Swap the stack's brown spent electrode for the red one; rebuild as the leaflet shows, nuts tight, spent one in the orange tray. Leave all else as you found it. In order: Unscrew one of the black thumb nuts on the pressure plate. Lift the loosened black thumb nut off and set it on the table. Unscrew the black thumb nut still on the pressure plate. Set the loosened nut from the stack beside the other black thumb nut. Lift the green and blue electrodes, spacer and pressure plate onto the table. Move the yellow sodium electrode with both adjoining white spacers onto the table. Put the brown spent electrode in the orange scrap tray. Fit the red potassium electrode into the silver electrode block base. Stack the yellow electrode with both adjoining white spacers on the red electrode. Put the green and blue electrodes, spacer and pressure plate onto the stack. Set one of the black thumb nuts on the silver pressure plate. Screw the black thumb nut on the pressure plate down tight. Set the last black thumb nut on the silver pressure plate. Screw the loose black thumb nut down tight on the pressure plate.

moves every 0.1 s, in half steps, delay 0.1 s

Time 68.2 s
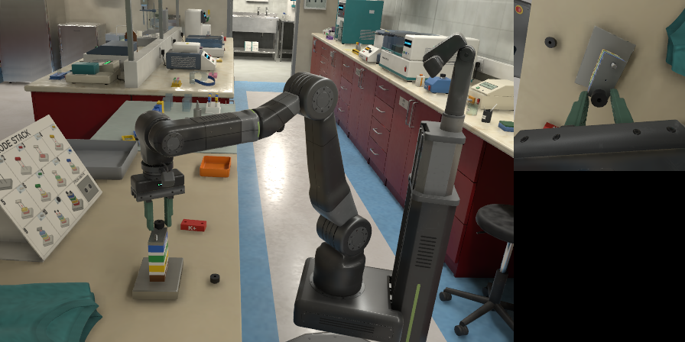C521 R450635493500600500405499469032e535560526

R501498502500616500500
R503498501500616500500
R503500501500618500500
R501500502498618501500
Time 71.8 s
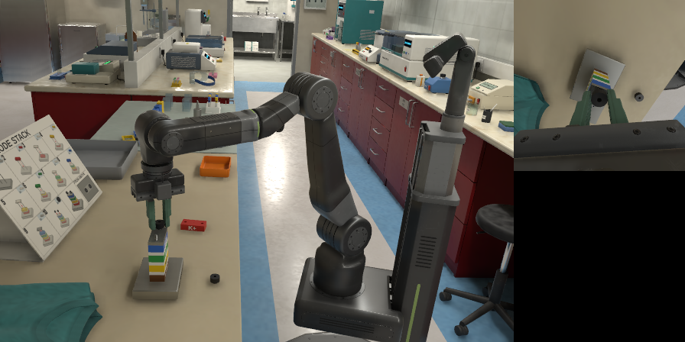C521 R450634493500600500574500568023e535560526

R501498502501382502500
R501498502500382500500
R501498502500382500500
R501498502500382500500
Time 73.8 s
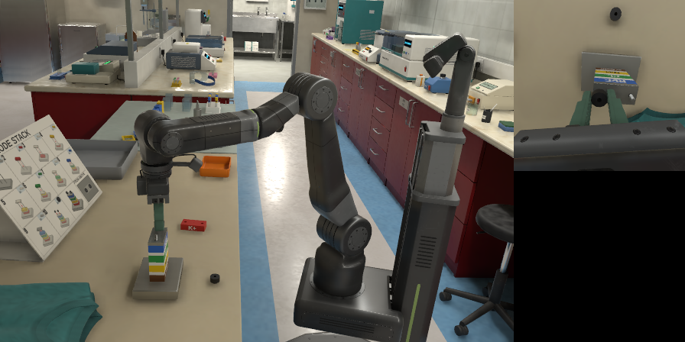C521 R450634493500600500530500405023e535560525

hold
hold
R501498502500500500510
R501498502500500500509
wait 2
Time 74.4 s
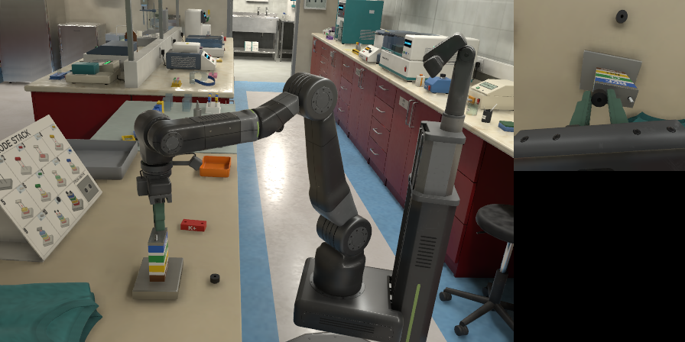C521 R449634493500600500531500405033e535560525

R503500503500526500500
R503500503498572501500
R503498501499606503500
R503498501500616500500
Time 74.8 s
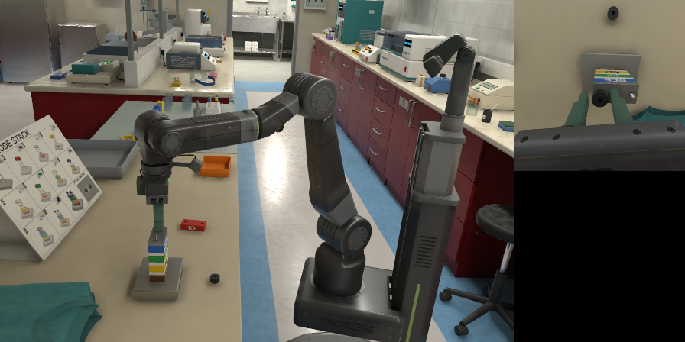C521 R449634493500600499496499400032e535560526

R503498501500618500500
R501498502500618500500
R503498501500616500500
R503498501500616500500
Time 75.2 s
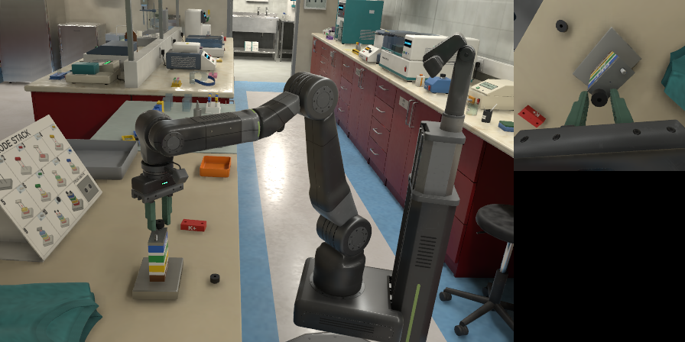C521 R449634493500600500420500440032e535560525

R503498501500618500500
R501498502500618500500
R501500502500618500500
R501500502498618501500
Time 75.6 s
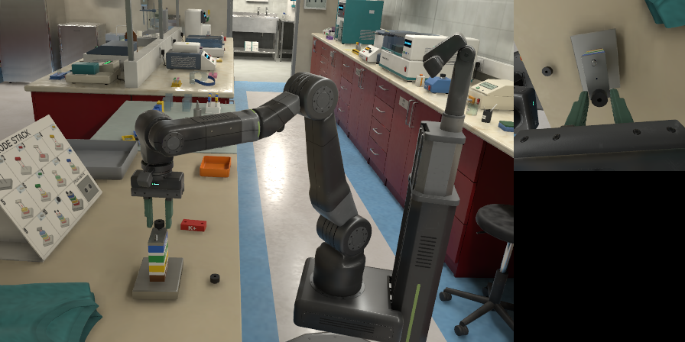C521 R450634493500600501403500524032e535560525

R503498501498616501500
R503498503500616500500
R503498501500618500500
R501498502498618501500
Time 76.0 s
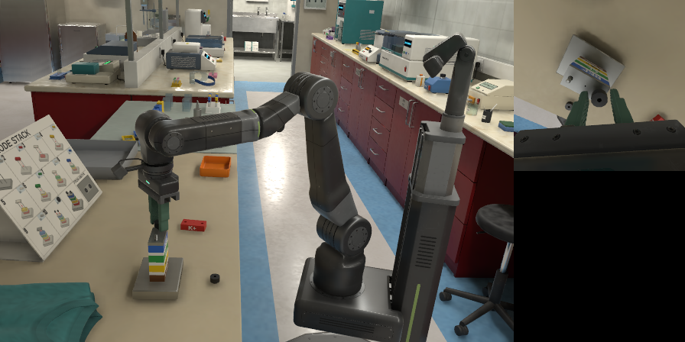C521 R450634493500600501457499590032e535560525

R501498502498616501500
R503498503499616498500
R503498501499618498500
R501498502500618500500
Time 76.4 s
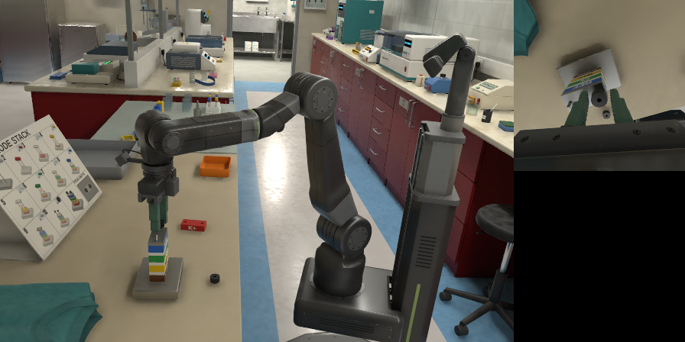C521 R450634493500600500542500591032e535560525

R501498502501618502500
R501498502499618503500
R503498501498616501500
R503500501500616500500
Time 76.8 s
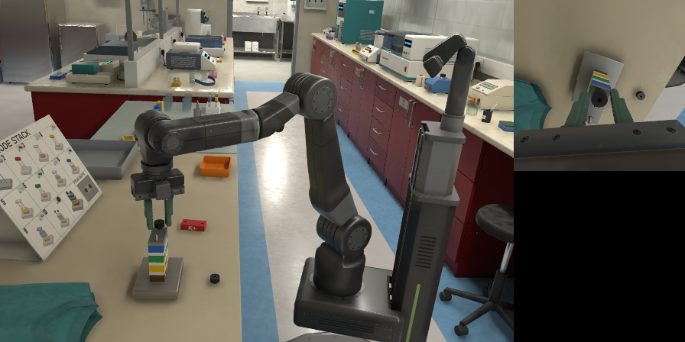C521 R449634493500600500597500524032e535560526

R501500502500618500500
R501498502498618501500
R503498501498590501500
R503498501500544500500
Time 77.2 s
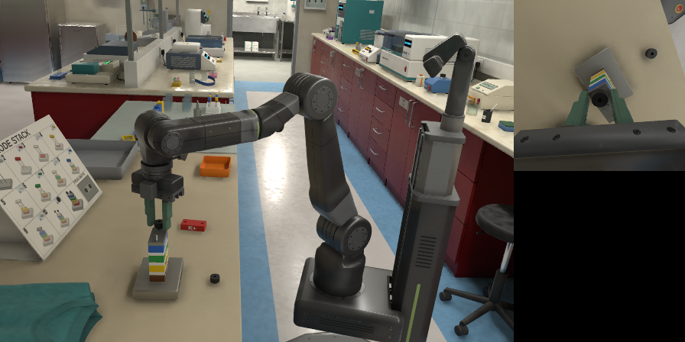C521 R449634493500600500582500442032e535560526

hold
hold
R503498503500498500487
hold
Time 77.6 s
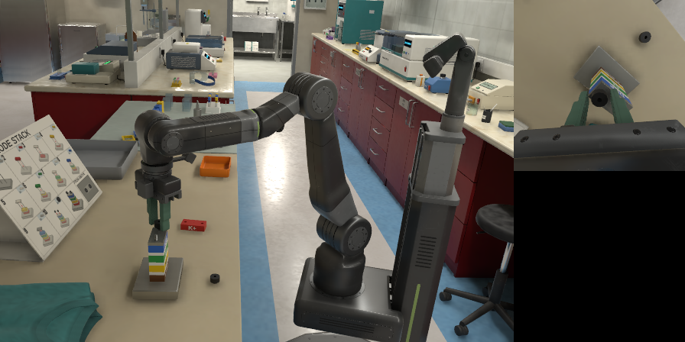C521 R450634493500600500575500434032e535560525

R501498502
hold
hold
hold
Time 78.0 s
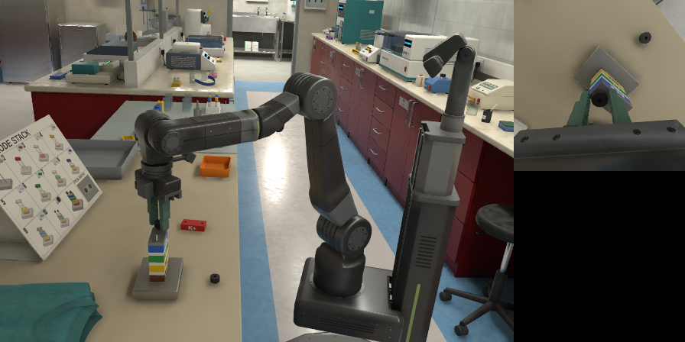C521 R450634493500600500575500434023e535560525

R501498502500492500500
R501498502500452500495
R501498502500408500500
R501498502500386500500
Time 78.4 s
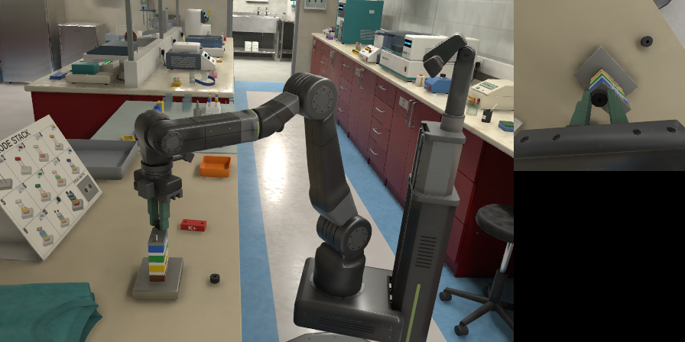C521 R450634493500600500589500455023e535560525

R501498502500384500500
R501498502500384500500
R501498502500382500500
R501498502500382500500
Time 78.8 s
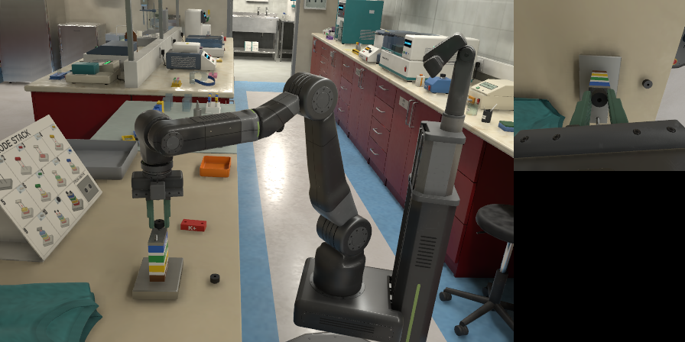C521 R450634493500600500592500540023e535560525

R501498502500382500500
R501498502500382500500
R501498502500382500500
R501498502500384500500
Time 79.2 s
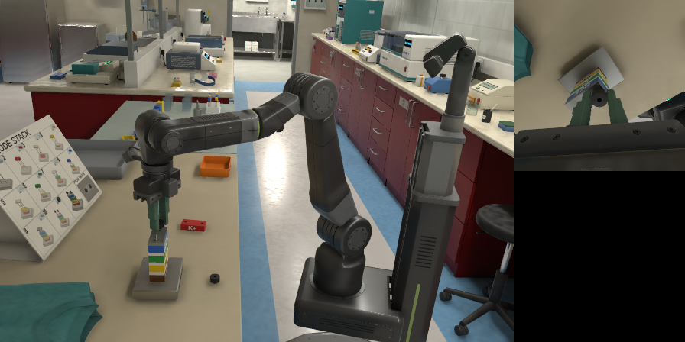C521 R450634493500600500527500596023e535560525

R501498502500384500500
R501498502500382500500
R501498502500382500500
R501498502500382500500
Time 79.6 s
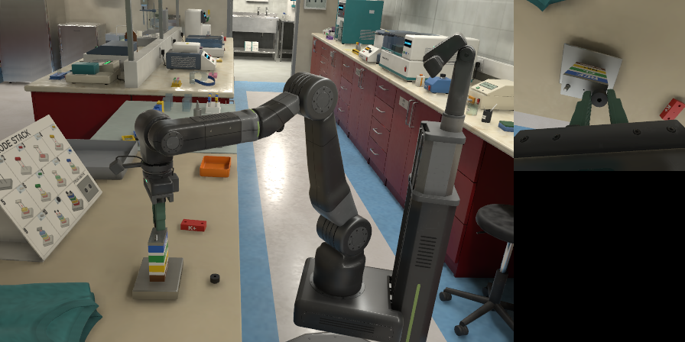C521 R450634493500600500442500582023e535560525

R501498502500382500500
R501498502500384500500
R501498502500384500500
R501498502500382500500
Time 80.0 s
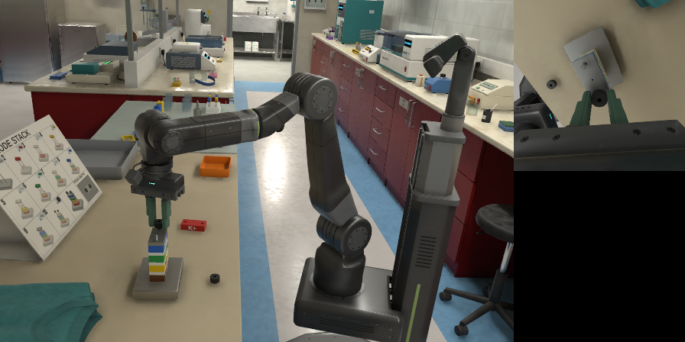C521 R450634493500600500400500508023e535560525

R501498502500382500500
R501498502500382500500
R501498502500382500500
R501498502500382500500
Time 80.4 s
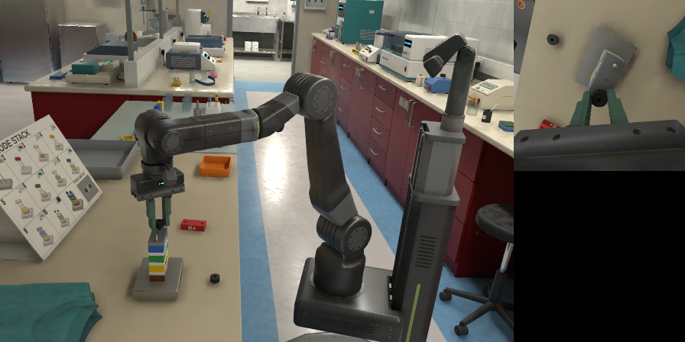C521 R450634493500600500431500427023e535560525

R503498501500384500500
R503498501498384501500
R502498504498390501500
R502498504501432502500
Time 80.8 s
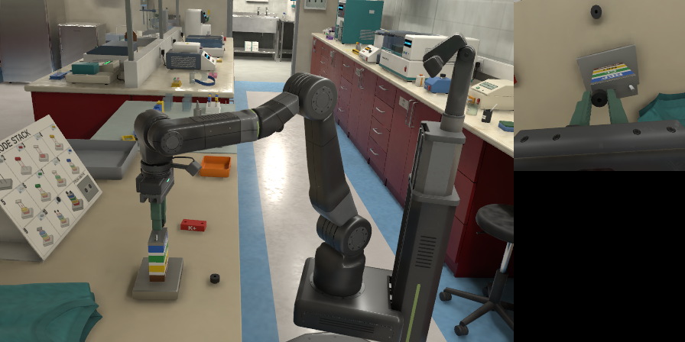C521 R450634493500600500512500401023e535560526

R503498501501476502500
R503498501500496500500
hold
hold
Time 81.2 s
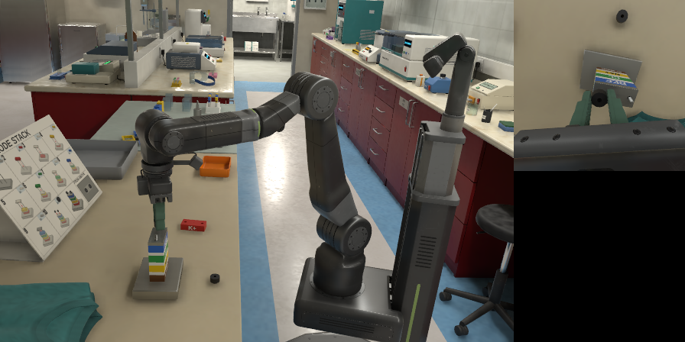C521 R450634493500600500532500405023e535560525

R501494502
R501490502
R501486502
R503488501
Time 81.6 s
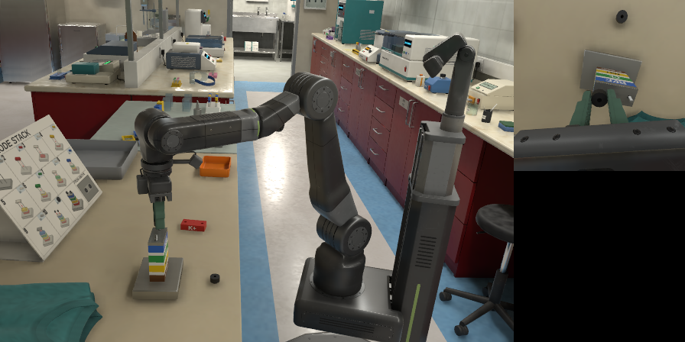C521 R449633493500600500532500405023e535560526

hold
hold
hold
R502486504
R503474503500504500500
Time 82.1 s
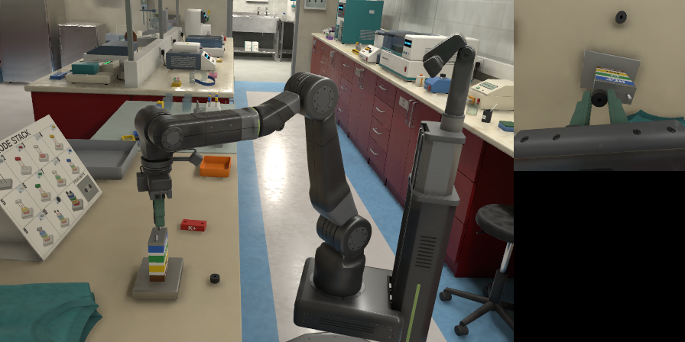C521 R450631493500600500532500405023e536560526

R519476505500528500500
R536488509500556500500
R548502512500578500500
R553512513500590500500
